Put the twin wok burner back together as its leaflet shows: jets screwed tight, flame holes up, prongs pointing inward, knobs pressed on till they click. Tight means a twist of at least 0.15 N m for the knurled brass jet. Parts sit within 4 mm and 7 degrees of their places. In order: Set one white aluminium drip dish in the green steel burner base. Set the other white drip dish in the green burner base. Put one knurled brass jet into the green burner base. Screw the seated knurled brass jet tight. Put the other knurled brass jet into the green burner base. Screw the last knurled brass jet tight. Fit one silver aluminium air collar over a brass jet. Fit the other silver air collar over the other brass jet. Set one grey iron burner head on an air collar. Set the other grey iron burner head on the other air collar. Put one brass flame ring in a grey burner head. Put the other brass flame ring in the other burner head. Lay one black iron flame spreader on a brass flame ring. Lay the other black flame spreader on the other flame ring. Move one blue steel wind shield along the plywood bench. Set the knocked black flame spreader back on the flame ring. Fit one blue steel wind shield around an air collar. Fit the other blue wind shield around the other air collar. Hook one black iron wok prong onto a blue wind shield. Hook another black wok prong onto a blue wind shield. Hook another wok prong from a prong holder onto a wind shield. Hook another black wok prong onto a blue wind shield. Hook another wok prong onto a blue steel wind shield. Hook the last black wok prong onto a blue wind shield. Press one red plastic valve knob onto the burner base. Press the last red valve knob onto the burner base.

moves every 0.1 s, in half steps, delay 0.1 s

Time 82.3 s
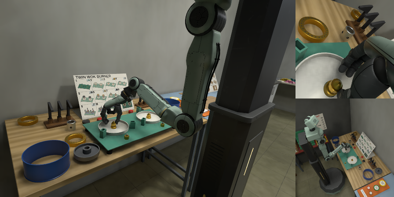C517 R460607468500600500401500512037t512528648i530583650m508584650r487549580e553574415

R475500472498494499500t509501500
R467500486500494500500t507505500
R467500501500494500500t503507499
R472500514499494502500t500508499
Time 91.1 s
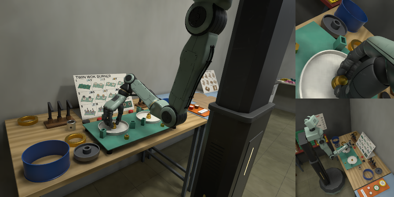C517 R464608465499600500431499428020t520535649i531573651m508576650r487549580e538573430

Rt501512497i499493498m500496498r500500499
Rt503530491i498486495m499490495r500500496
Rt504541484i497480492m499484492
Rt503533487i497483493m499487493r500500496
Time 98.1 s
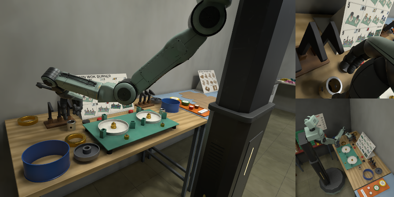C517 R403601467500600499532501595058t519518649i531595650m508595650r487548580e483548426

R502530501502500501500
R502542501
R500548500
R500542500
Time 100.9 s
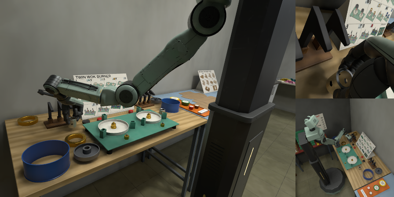C517 R406607467500600500529500596037t519527648i531584650m508583650r487549571e485550425

R555458500500488500500
R564464499500484500500
R572472499501482498500r500501498
R581478498501480498500
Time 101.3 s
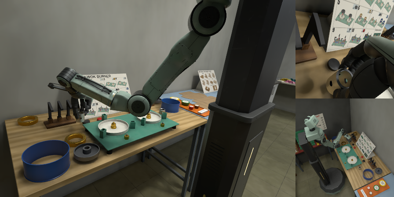C517 R419598467499600500519500598037t519527648i531584650m508583650r487550569e499560424

R590480498501478498500
R595482497499476497500
R599482497499476497500
R599484497501476498500
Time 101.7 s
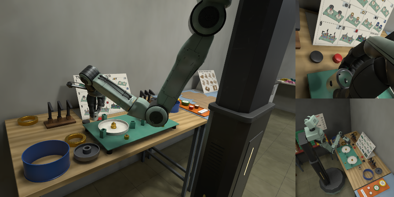C517 R439594466499600500501500600037t519527648i531584650m508583650r487551567e518569422

R598486499501476498500
R590494499500478500500
R574502499500482500500
R549506497499488497500
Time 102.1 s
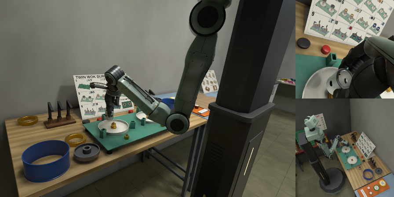C517 R459591466499600501483499599037t519527648i531584650m508583650r487551567e541574419

R520504498
hold
hold
hold
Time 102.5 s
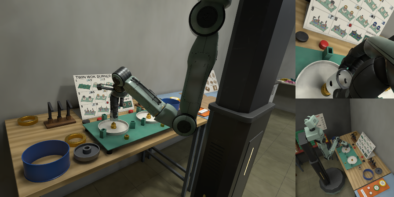C517 R464592466500600500480500598037t519527648i531584650m508583650r487551567e549574417

R500514500
R499530502
R499538502
R500536500
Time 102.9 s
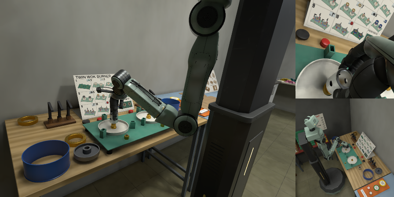C517 R464597466500600500480500598037t519527648i531584650m508583650r487551567e550574417

R501534498
R500530500
R500518500
Rt503518496m500492498r500501500
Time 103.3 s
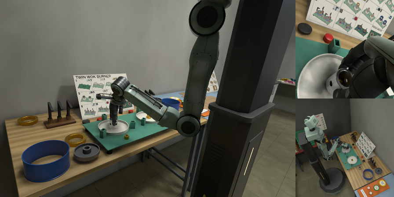C517 R464604466500600500480500598037t519527648i531584650m508583650r487551567e553574416

hold
hold
Rt501509499i499495499m500496499
Rt499500500i500499500m500500499r500499500
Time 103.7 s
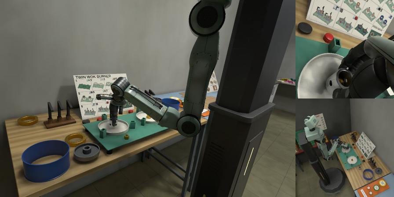C517 R464604466500600500480500598037t520527649i531584650m508583650r487552567e553574416

Rt499499500i500501500m500501500
hold
Rt500500499i500501500m500501500
Rt500499500i500501500m500501500
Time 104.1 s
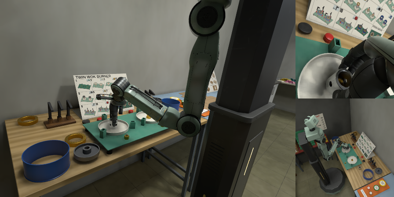C517 R464604466500600500480500598041t519525649i531585650m508585650r487551567e553574416

Rt500496500i500506500m500506500r500500501
Rt500491500i500509500m500509500r500499506
Rt500493500m500508500r500497507
Rt500496500i499504500r500498508
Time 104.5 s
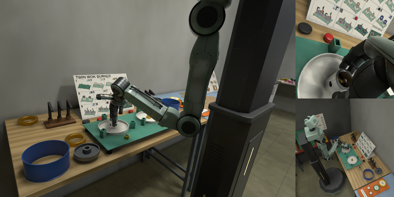C517 R464604466500600500480500598054t519519649i531592650m508592650r487550571e553574416

Rr500499506
Rt500501500r500500505
R502486501
R505460504
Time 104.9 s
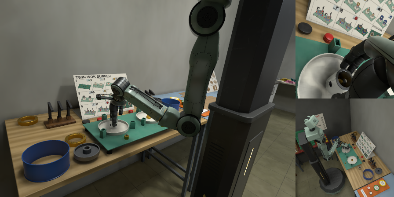C517 R464604466500600500480500598058t519517649i530594650m508594650r487548579e553574416

R513438514500498500500
R525426528
R541432546500498500500
R554452561500496500500
